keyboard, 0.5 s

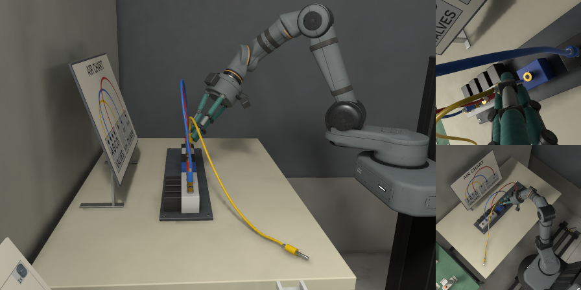R -64 298 1121, -52 74 -43, -30 32 90, 17. Camera 442, 1 28 96, 100 -3 0

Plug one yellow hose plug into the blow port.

> a5 f11 s1 k2 e1 j1 x17
